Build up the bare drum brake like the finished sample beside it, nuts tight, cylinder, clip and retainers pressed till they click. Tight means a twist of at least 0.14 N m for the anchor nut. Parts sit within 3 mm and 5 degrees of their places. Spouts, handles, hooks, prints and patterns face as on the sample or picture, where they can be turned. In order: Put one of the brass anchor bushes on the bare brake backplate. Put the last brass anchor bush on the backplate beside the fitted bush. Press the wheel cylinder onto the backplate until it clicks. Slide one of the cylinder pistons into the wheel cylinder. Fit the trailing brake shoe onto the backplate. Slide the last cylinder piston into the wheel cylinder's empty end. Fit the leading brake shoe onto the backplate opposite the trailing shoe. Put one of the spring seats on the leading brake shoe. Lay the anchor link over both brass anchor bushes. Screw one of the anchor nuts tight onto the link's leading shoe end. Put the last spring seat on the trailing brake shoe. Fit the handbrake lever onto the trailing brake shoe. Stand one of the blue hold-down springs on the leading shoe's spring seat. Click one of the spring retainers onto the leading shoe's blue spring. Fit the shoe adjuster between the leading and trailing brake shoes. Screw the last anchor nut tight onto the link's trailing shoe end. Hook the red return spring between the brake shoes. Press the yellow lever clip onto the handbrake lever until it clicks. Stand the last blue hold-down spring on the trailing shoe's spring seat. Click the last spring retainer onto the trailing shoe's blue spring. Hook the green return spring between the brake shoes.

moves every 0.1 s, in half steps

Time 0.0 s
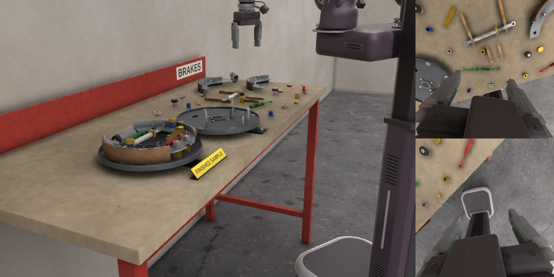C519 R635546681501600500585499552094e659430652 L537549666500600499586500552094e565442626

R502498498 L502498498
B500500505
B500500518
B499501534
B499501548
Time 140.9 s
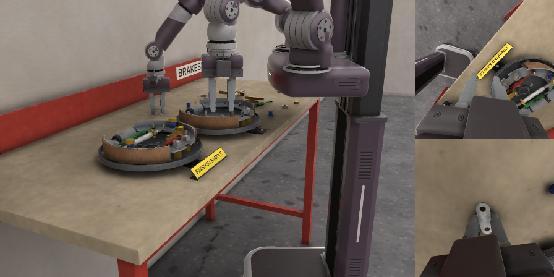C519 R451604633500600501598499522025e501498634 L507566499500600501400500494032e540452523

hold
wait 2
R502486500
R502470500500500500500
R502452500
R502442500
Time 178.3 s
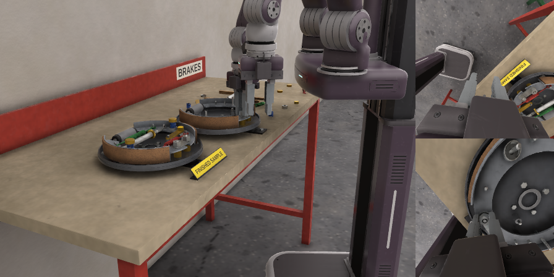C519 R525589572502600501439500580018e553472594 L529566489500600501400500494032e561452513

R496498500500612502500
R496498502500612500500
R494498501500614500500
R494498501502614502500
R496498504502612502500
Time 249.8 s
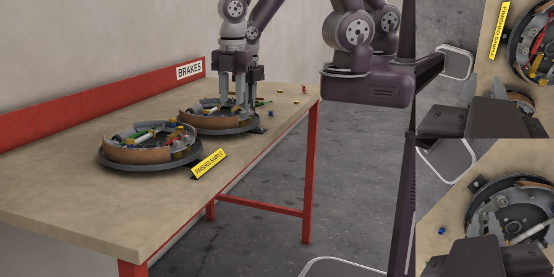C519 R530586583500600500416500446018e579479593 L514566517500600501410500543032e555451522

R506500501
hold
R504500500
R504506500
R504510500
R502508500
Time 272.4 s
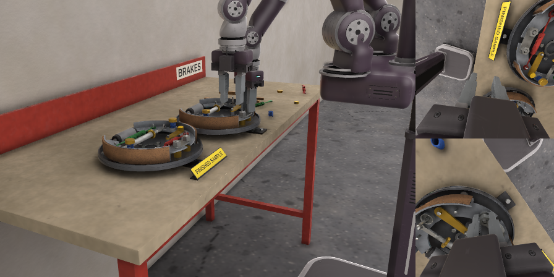C519 R531590583500600500554500416018e578481593 L514566517500600501410500543032e555451522

hold
hold
R504498500500500500500
R504498498500492500500
R502498498500452500500
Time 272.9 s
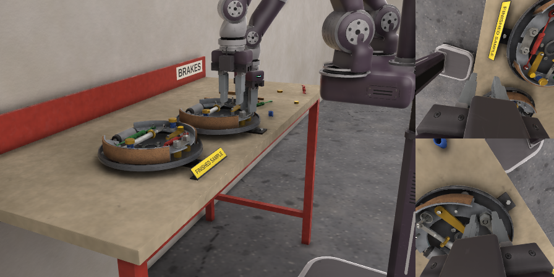C519 R531590583500600500561500420028e578481593 L514566517500600501410500543032e555451522

R502498500500408500500
R502500502500390500500
R504500502500388500500
R504498500500386502500
R502498500500386502500
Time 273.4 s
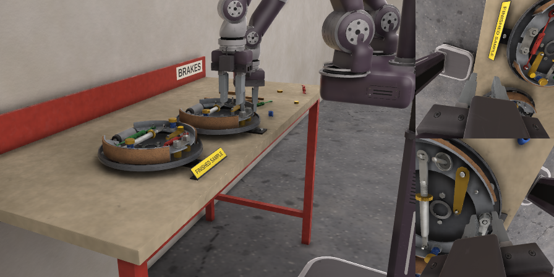C519 R531590583500600500599500513028e578481593 L514566517500600501410500543032e555451522

R502498500500388500500
R502498500500388500500
R502498500500386500500
R502498500500386500500
R504498500500386500500
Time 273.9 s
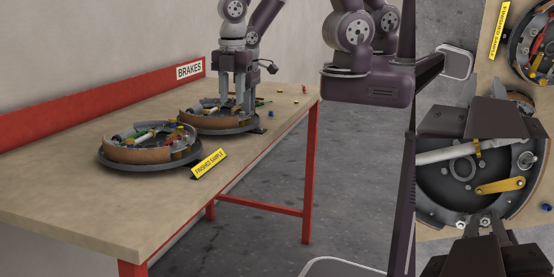C519 R531590583501600500535500594028e578481593 L514566517500600501410500543032e555451522

R504498500500386502500
R502498500500386502500
R502498502502388500500
R502498502502388500500
R502498500500386500500
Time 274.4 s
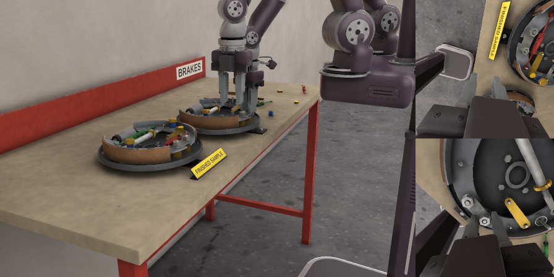C519 R531590583501600501441500581028e578481593 L514566517500600501410500543032e555451522

R504498500500386502500
R504498500500388502500
R502498500500388500500
R502498500502386500500
R502498500502386502500
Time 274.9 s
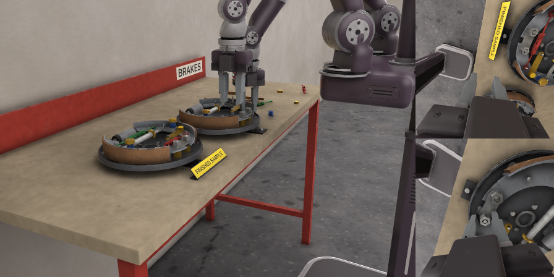C519 R531590583500600501403501474028e578481593 L514566517500600501410500543032e555451522

R502498500500388502500
R504498502500388500500
R504498502500394500486
R502500500500434500500
R504500500500478500500
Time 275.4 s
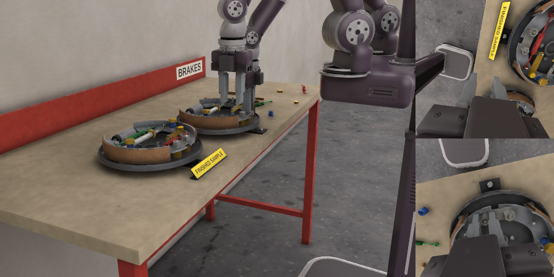C519 R531589583500600500454501411019e578481593 L514566517500600501410500543032e555451522

hold
R504500500500508500500
R504500500500550500500
R504500500500592500500
R504500500500610500500
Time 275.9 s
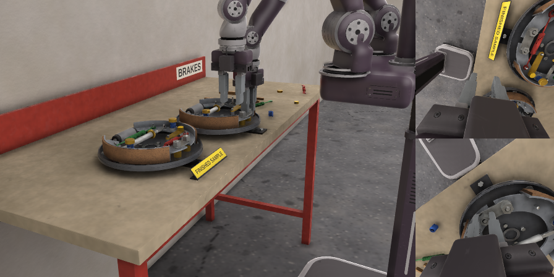C519 R531590583500600501419500442018e578481593 L514566517500600501410500543032e555451522

R504500500500614500500
R504500500498614500500
R504500500498612500500
R502500500500612500500
R502500500500614500500
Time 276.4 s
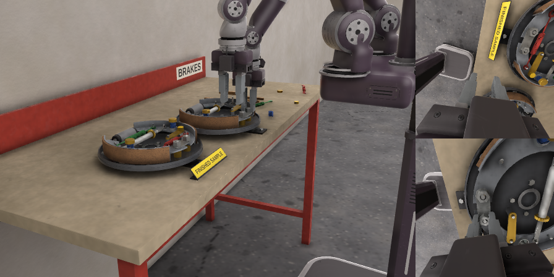C519 R531590583500600501411500545018e578481593 L514566517500600501410500543032e555451522

R502500500498614500500
R502500500498614500500
R502500500498614500500
R502500500498614500500
R502500500498614500500
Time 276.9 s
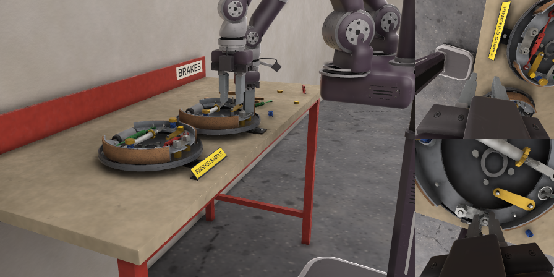C519 R531590583500600501499499600018e578481592 L514566517500600501410500543032e555452522

R502500502498612500500
R502500502498612500500
R502500502498614500500
R502500502500614500500
R502500502500614500500
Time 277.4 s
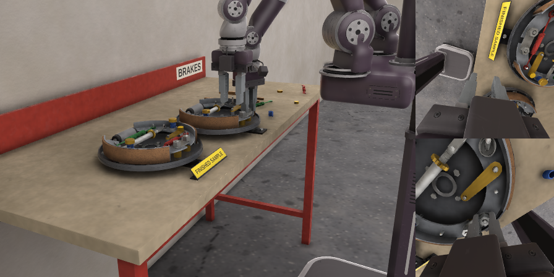C519 R531590583500600500588499547018e578481593 L514566517500600501410500543032e555451522

R502500502500614500500
R502500502500614500500
R502500502500612500500
R504500502500612500500
R504500502498614500500
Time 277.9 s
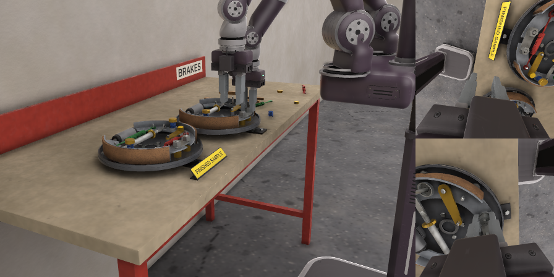C519 R531590583500600501583500444020e578481592 L514566517500600501410500543032e555451522

R504500502498608500500
R502498500502454500500
hold
hold
hold
hold
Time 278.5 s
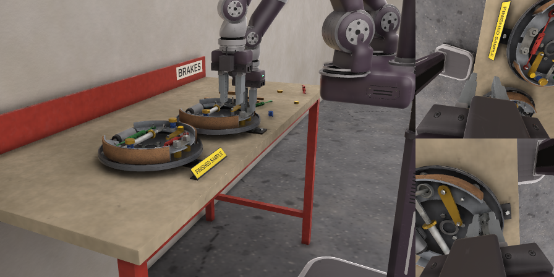C519 R531590583501600501588500452018e578482592 L514566517500600501410500543032e555452522

R502498500500512502500
R502498500500524502500
R502498500500528500500
R502498500498526500500
R502498500498518500500
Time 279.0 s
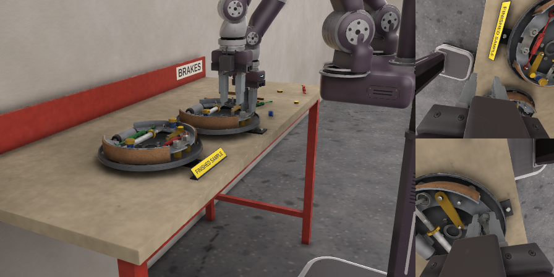C519 R531590583500600501578500438020e578482592 L514566517500600501410500543032e555451522

hold
hold
R502498500500502500510
R502498500500502500508
hold
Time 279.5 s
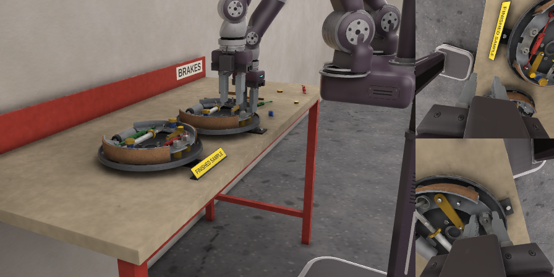C519 R531590583501600500576500436030e578482593 L514566517500600501410500543032e555451522

hold
R504494502
R504476502
R507460507
R525466537500496502500
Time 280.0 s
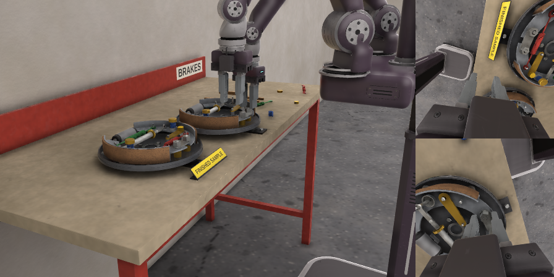C519 R531585583500600500576500435028e580478593 L514566517500600501410500543032e555451522

R542480570500492500512
R552492591500490500500
R557500602502490500500
R561504602502488500500
R561506602502488498500
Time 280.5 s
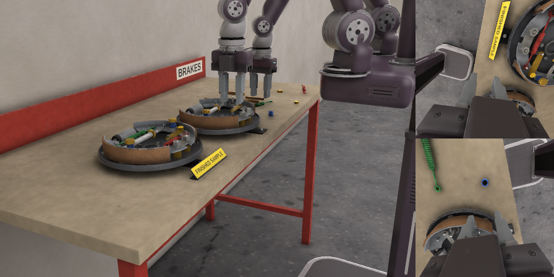C519 R545583607499600500582500443040e587470607 L514566517500600501410500543032e555452522

R559506602502490498500
R559506602502490500500
R560506604502488500500
R560506604502488498500
R561506602502490498500
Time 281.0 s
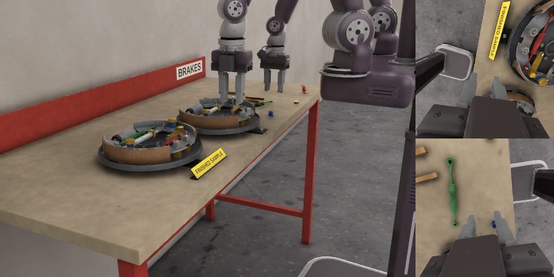C519 R561585634500600499587500451040e595467623 L514566517500600501410500543032e555452522

R561508602502490498500
R561508602502490498500
R561506602502488500500
R560506604504488500500
R558504604504490498500
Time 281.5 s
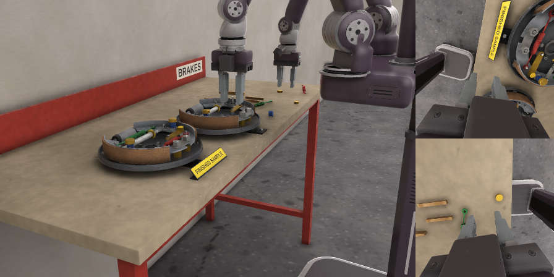C519 R577587662499600499592500461040e603469639 L514566517500600501410500543032e555452522

R558504604502490498500
R561504602502488498500
R561504602502488498500
R559502602502490500500
R559504602502490500500
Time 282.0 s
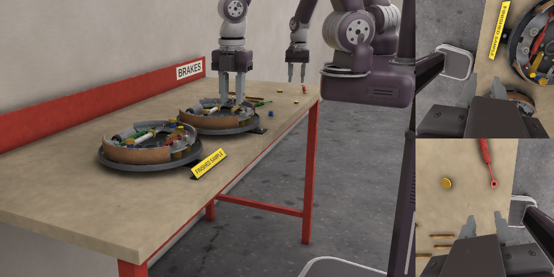C519 R593588690499600499595500470040e613473655 L514566517500600501410500543032e555452522

R559504600504490498500
R557504598504490498500
R552506589502490498500
R540506566502492498500
R526506543
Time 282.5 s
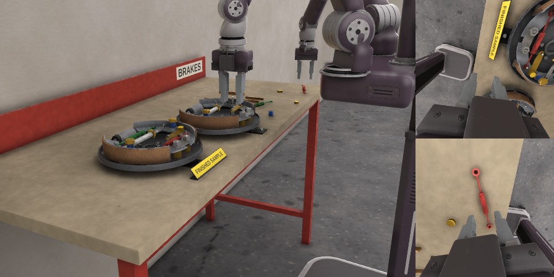C519 R607590714500600499598500479040e621482668 L515566518500600501410500543032e555452522

R514504521502498500500
hold
hold
hold
hold
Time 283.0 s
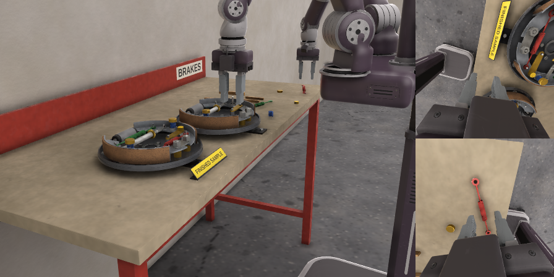C519 R609591717500600500598500480040e622483669 L515566517500600501410500543032e555452522

R500498498
hold
R500498496
hold
R500498498
hold
R500500498500500502484
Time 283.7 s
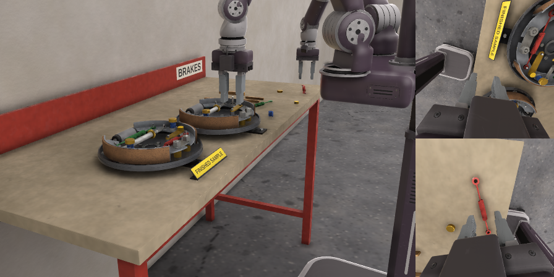C519 R608591716500600500598501480040e622483669 L515566517500600501410500543032e555452522

R496510496501498510500
R493522491504496518500
R493530489506496523500
R495532489504496522500
R497532494503498514500
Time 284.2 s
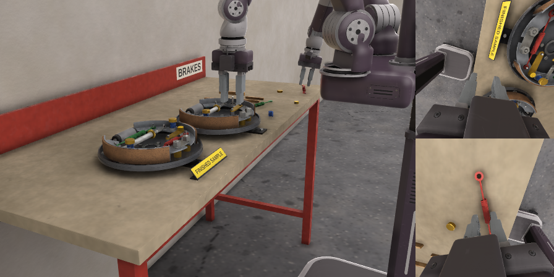C519 R606598714483598503597518483024e625486670 L515566517500600501410500543032e555452522

R500530498
R500524498
R500514498
R502506498
hold
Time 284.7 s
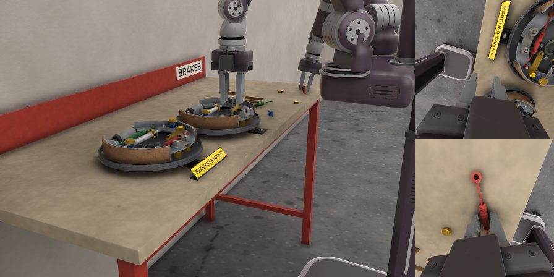C519 R606603714482598503597518483023e625490672 L515566517500600501410500543032e555452522

R502502498500500500477
hold
hold
hold
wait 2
R498478496
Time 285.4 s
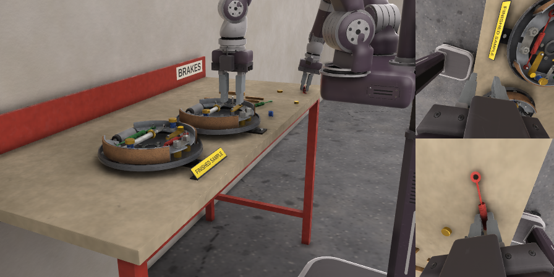C519 R606603714482598503597518483012e625490672 L515566517500600501410500543032e555452522

R493458489
R478456460496500500500
R460464430492502499500
R448474413492504499500
R441482402490504499500
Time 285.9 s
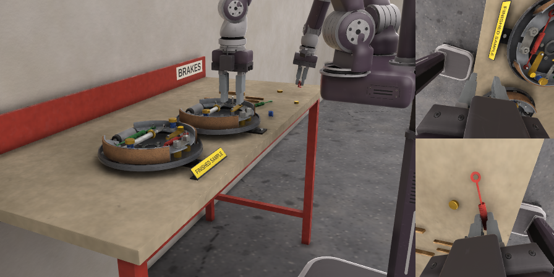C519 R596594698483599500597517480012e620480663 L515566517500600501410500543032e555452522

R441486400490504497500
R441490400490506497500
R441492400492506497500
R441490400492504497500
R443490400492504497500
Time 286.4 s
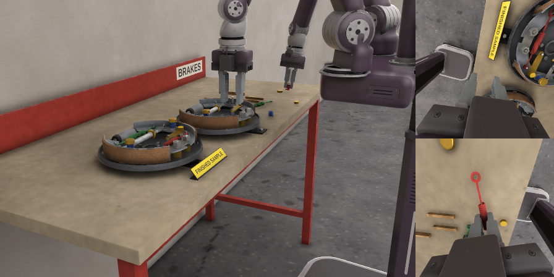C519 R579591672487599494596511475012e608473650 L515566517500600501410500543032e555452522

R443490400492506495500
R441486400492506495500
R441486400494504495500
R443486400495504493500
R443486402495506493500
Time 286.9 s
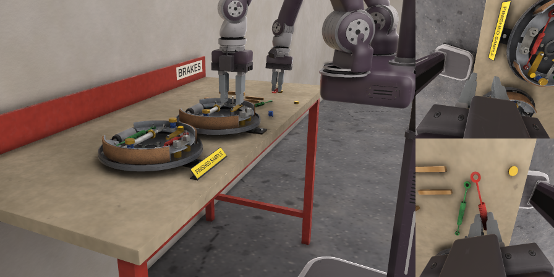C519 R563588645493599491595504470012e596469635 L514566517500600501410500543032e555452522

R441484402497506494500
R443484402499506494500
R443486402499506494500
R441486402498506496500
R441486402500506496500
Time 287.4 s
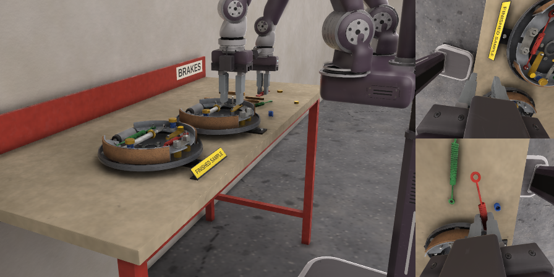C519 R546585619499600492593498464012e586469618 L514566517500600501410500543032e555452522

R443488402501508494500
R443490404501508494500
R443492404502506496500
R441494404504506498500
R443496404504508498500
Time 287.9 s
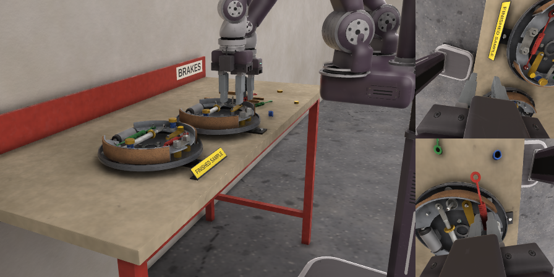C519 R529583593503600496591495458012e578475601 L514566517500600501410500543032e555451522

R450502415504508498500
R460508432504506498500
R474516455
R486522477
R495516489
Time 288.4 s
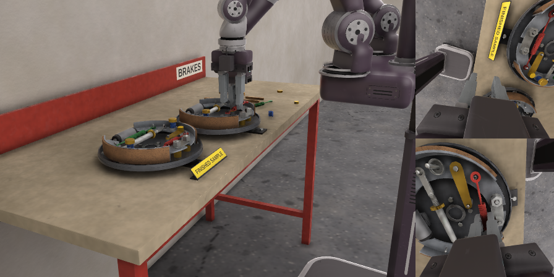C519 R521587579504600498589495454012e572485592 L514566517500600501410500543032e555451522

hold
hold
hold
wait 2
R504498504
hold
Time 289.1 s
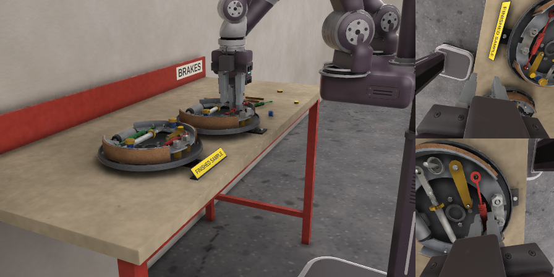C519 R521587579504600498589495454012e572486592 L514566517500600501410500543032e555451522

hold
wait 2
R502498502500498502500
hold
hold
R502502502
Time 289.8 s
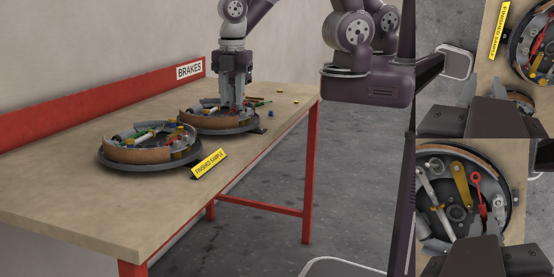C519 R521587580503600498589496455012e572486592 L514566517500600501410500543032e555451522

R502506500
R502508500
R502508500
R504508500
R504510500
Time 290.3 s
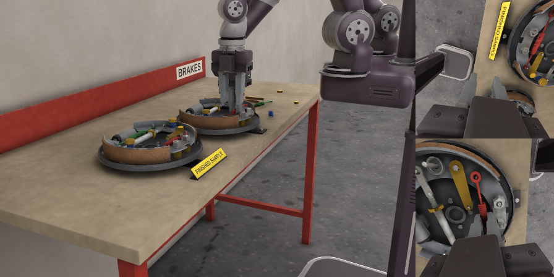C519 R521589580504600499589496455012e571487591 L514566517500600501410500543032e555451522

R504512500
R502498500500500500500
hold
hold
hold
hold
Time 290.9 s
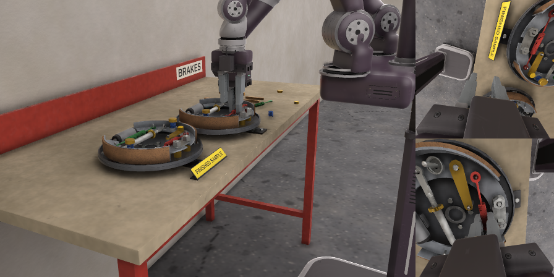C519 R520589580504600499589496455012e571487591 L514566517500600501410500543032e555452522

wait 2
R502500502
R502502504
R502504504
R504504504
R504504502
R506504501
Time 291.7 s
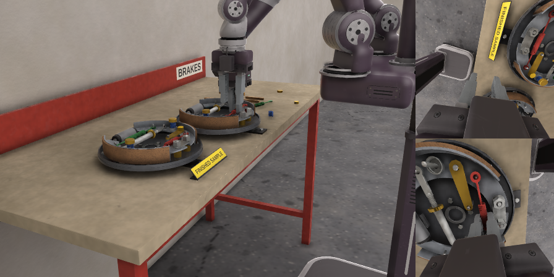C519 R520589580504600499589496455012e571487591 L514566517500600501410500543032e555451522

R504502498
hold
R502504498
R500502500
hold
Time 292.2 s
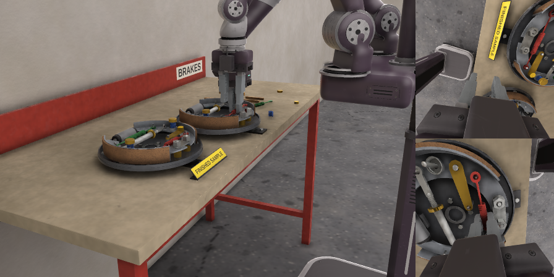C519 R520589580504600499589496455012e571487591 L515566517500600501410500543032e555451522

R500504502
hold
R502502502
hold
hold
R502494500
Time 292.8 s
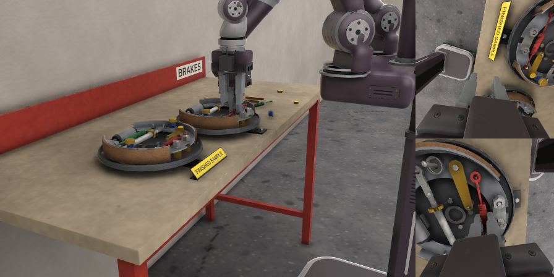C519 R520589580504600499589496455012e571487591 L514566517500600501410500543032e555452522

R504486500
R504484500
hold
hold
hold
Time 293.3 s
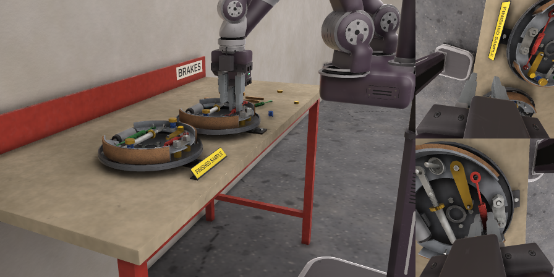C519 R521588580504600500589496455012e571486591 L514566517500600501410500543032e555451522

hold
R502492502496498502500
R502490502494498503500
hold
hold
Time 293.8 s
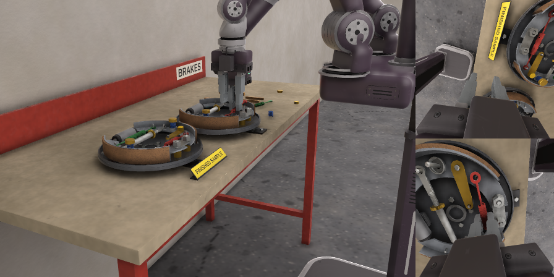C519 R520588580504600498589496455012e572486592 L514566517500600501410500543032e555451522

R504498502
R504502502
R504506502
R504508502
R504512502
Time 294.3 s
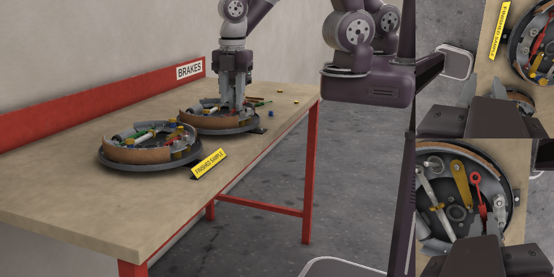C519 R520588580502600496590496456012e572486592 L515566517500600501410500543032e555451522

R504514502
R506512503
R504508502502500498510
R504508502502500498504
hold
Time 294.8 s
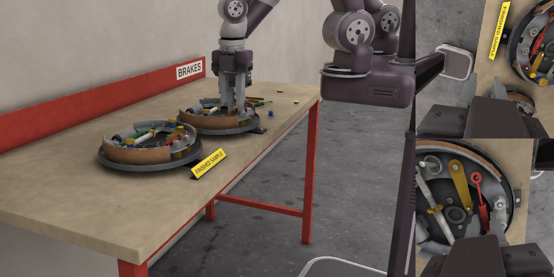C519 R520590580503600496590496456021e571487592 L514566517500600501410500543032e555452522

hold
hold
hold
hold
hold
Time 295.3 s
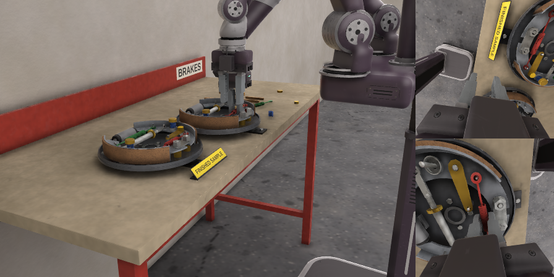C519 R520590580503600497590496456016e571487592 L514566517500600501410500543032e555451522

R500482498
R499466490498500502500
R489474469500500504500
R479490448503500506484
R478500452504500504500
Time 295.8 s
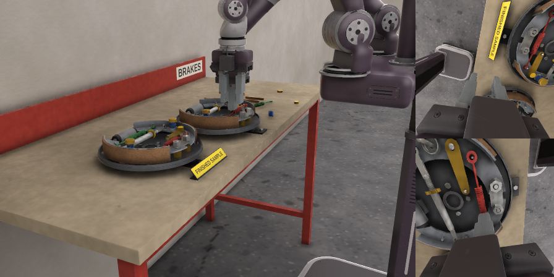C519 R517586572500600498590499456000e572487588 L514566517500600501410500543032e555451522

R485506466504500502500
R495512485502500502500
R500514498
R504510502
hold
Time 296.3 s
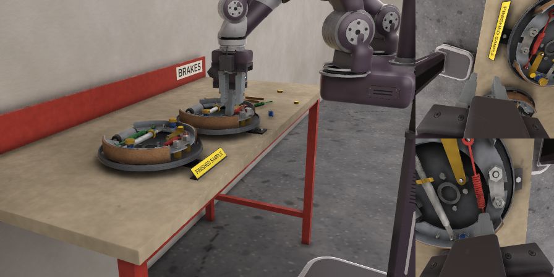C519 R515589569499600499590501456000e570491585 L514566517500600501410500543032e555451522

hold
R504502500
R502506500
R502510500
R504512500
R504510500
